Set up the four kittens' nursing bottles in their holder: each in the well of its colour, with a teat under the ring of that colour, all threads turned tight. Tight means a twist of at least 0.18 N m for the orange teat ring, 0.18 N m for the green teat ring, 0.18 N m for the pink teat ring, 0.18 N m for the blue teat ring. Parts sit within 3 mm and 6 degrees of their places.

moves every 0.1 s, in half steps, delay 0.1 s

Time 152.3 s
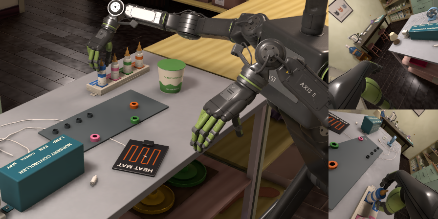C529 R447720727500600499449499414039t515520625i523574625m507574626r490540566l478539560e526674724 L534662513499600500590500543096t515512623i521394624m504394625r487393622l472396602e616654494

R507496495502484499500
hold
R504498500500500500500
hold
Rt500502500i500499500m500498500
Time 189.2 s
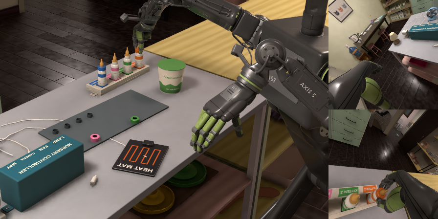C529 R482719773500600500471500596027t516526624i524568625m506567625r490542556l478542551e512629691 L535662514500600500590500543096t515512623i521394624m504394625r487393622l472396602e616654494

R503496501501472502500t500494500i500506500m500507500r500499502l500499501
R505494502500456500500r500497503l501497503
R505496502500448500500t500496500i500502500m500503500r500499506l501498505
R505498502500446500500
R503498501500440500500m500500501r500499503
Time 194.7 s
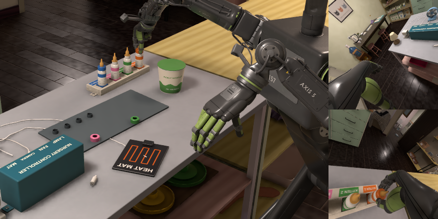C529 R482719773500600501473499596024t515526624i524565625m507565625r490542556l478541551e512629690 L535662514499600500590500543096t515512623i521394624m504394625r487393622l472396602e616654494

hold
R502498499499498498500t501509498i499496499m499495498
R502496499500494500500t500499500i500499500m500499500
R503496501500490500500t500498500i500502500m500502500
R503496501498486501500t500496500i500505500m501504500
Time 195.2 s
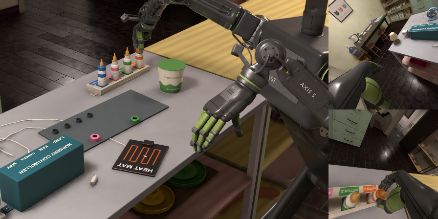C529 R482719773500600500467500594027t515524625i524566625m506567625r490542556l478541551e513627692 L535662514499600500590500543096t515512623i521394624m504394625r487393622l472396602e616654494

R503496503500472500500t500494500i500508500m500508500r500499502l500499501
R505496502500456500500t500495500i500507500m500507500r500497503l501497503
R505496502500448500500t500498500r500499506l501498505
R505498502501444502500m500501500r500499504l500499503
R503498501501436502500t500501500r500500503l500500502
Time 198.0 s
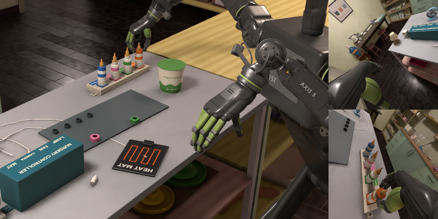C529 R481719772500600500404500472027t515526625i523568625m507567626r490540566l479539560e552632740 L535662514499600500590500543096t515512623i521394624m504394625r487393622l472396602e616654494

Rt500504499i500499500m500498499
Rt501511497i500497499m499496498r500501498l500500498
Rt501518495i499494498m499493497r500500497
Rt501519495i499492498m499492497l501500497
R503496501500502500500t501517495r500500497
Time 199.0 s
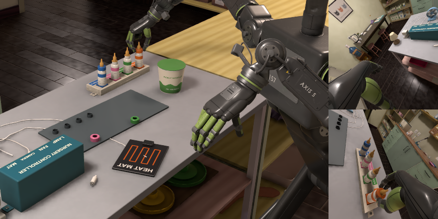C529 R481719773500600500400500491024t513528624i524567625m506567625r490540559l479540554e552628738 L535662514499600500590500543096t515512623i521394624m504394625r487393622l472396602e616654494

R502498499500536500500t504517495m500491497r500501498l500501498
R502498499500536500500
R502498499500538500500
R502498499500536500500t507517495i499495498r499501499l500501499
R504496498500528500500
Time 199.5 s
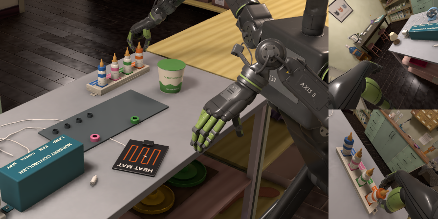C529 R481719773500600500402500522024t511528624i524565625m507568625r491541557l479541552e551622734 L535662514499600500590500543096t515512623i521394624m504394625r487393622l472396602e616654494

R504496498500518500500t510517495r499501499l500501499
R502496499500514500500
R503496501501514502500
R504496498500498500500t511517496i498495499m499489496r500502499
hold
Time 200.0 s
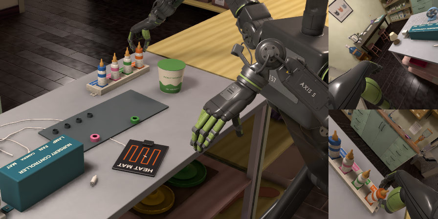C529 R481719773500600500407500536023t511528624i524565624m507568625r490542556l478542551e549620733 L535662514499600500590500543096t515512623i521394624m504394625r487393622l472396602e616654494

R502496499500498500500t512517495
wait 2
Rt510514496m499491497
Rt504506499i499498500m500496499
R502494499t499499500i500501500m500501500
R502490499t499497500i500503500m500503500
R504478498t500496500i500505500m500505500
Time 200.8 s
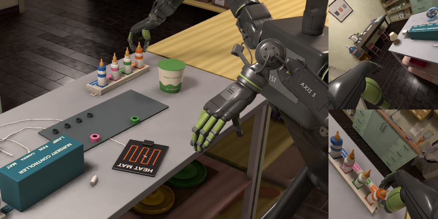C529 R481719773500600500406500533027t512526624i524567625m506569626r490543556l478542551e549620732 L535662514499600500590500543096t515512623i521394624m504394625r487393622l472396602e616654494

R504464494500498500500t502490500i500510500m500509500r500498504l501498502
R505446482500490500500t502492500i500507500m500506500r500499503l500499503
R505434467500484500500t502495500r500498507l501498506
R507432447501480502500r500500504
R508440429500480500500t501500500r500500504l500500503
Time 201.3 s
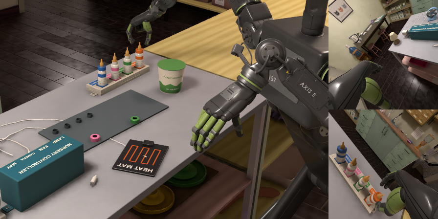C529 R482705766500600500403500523043t514518624i524576625m506576626r490541562l479540556e553609727 L535662514499600500590500543096t515512623i521394624m504394625r487393622l472396602e616654494

R507450418500480500500r500500502l500500502
R508460414500480500500r500500502l500500502
R508464414500480500500
R508464414500480500500r500499501
R507468422499480498500r500499501
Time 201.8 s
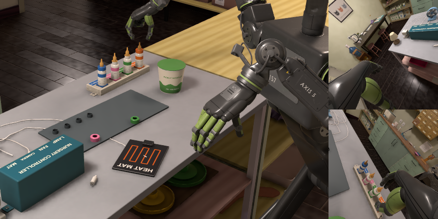C529 R483695745500600501400500506043t515518624i524576625m506576626r490542564l478540559e559597717 L535662514500600500590500543096t515512623i521394624m504394625r487393622l472396602e616654494

R506474434497480499500
R505482452498484501500r500499501
R504486470500490500500
R502492486500494500500r500500501
R503496497
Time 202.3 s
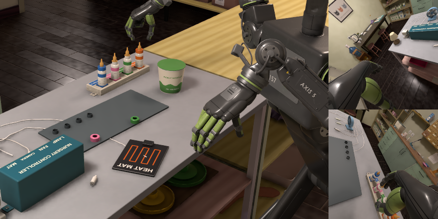C529 R484690731500600501400500492043t515518624i524576625m506576626r490540566l478540559e562594713 L535662513499600500590500543096t515512623i521394624m504394625r487393622l472396602e616654494

hold
hold
hold
hold
R501500497
R495506493499498503500
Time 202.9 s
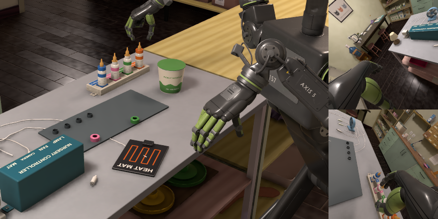C529 R484690731500600500400500492043t515518624i524576625m506576626r490540566l478540559e562594713 L535662513499600500590500543096t515512623i521394624m504394625r487393622l472396602e616654494

R489516485500494504500
R481526478502492504500
R475534469501490506500
R471540460501488508500
R468544453502488510500
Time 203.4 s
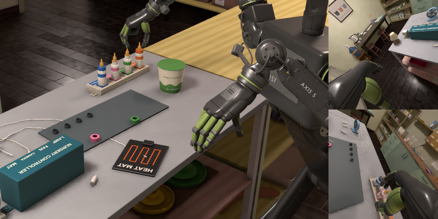C529 R476699723494600501402495482043t515518624i524576625m506576626r490540566l478540559e559600721 L535662513499600500590500543096t515512623i521394624m504394625r487393622l472396602e616654494

R467546445500488511500
R467548436500488511500
R468548427501488513500
R470544422501488513500e477578547
R475538419502490510500e478586545
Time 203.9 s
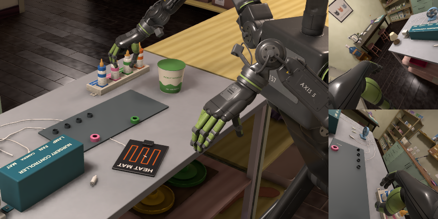C529 R467713704484599500405485471043t515518624i524576625m506576626r490540566l478540559e551617732 L535662513499600500590500543096t515512623i521394624m504394625r487393622l472396602e616654494

R481534419503490507500e478594540
R486526419503492507500e481600537
R493518420503492507500e482606530
R499512424502492504500e483610521
R504508430502494499500e487610515
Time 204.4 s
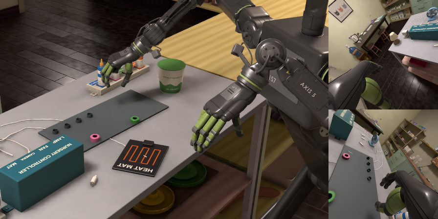C529 R464719682480598502408482464043t515518624i524576625m506576626r490540566l478540559e546644741 L535662514499600500590500543096t515512623i521394624m504394625r487393622l472396602e616654494

R512504438503494497500
R520500445502492495500
R525496454501490493500e499602492
R530494463502490490500e500600485
R531496471501490488500e505598482
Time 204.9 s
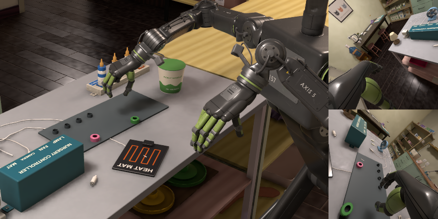C529 R469719670486599502410488458043t515518624i524576625m506576626r490540566l478540559e545672740 L535662513499600500590500543096t515512623i521394624m504394625r487393622l472396602e616654494

R533494477500488489500e507590475
R534494483500488491500e508580474
R534494487500488491500e508570473
R531496491500486489500e505560472
R528496494500488491500e506552473
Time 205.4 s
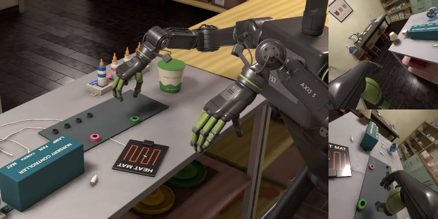C529 R477718666495600501415496448043t515518624i524576625m506576626r490540566l478540559e547693733 L535662513499600500590500543096t515512623i521394624m504394625r487393622l472396602e616654494

R527498497499490494500e507544477
R523498497498492495500e506534480
R517498499500494496500e504524485
R511498500501496497500e501514488
R506498499499498498500
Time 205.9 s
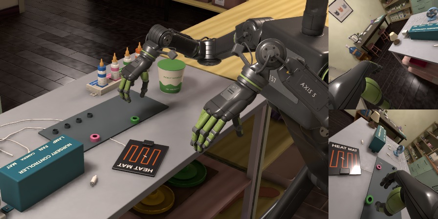C529 R482718665500600500419500442043t515518624i524576625m506576626r490540566l478540559e549702728 L535662513499600500590500543096t515512623i521394624m504394625r487393622l472396602e616654494

hold
hold
hold
R501514502t501503500i500499500m500498499
R500534504t501509499i500497500m500495499r500500498l501500499
R500558504t501503499i500499500m500498499r500500499l500499500
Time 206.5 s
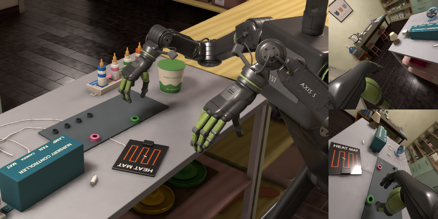C529 R482720665500600500419500442041t515519624i524575625m506575625r490540566l478540559e551704728 L535662513499600500590500543096t515512623i521394624m504394625r487393622l472396602e616654494

R500572504t500499500m500500501r500500501
R501572502m500502501r500500501
R500560500
R500542500
R503524501
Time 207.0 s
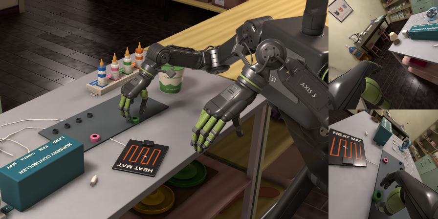C529 R482738666501600500419500442039t515520624i524575625m506575626r490540566l478539559e557710726 L535662513499600500590500543096t515512623i521394624m504394625r487393622l472396602e616654494

R503510501
hold
hold
R502498499500496500500t500504501i500496501m500495500
R502498499500494500500i500496500
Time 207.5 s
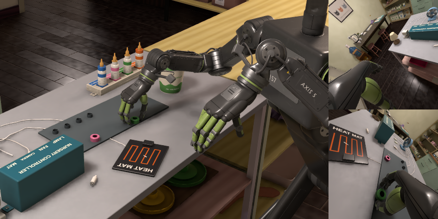C529 R482740666500600500419500441039t515520624i524574625m506574626r490540566l478539559e558710726 L535662513499600500590500543096t515512623i521394624m504394625r487393622l472396602e616654494

Rt500505500i500495500m500495500
Rt500507500i500494500m500495500
Rt500507499m500495500
Rt500507499i500495500m500495500
Rt500508499i500494500m500494500
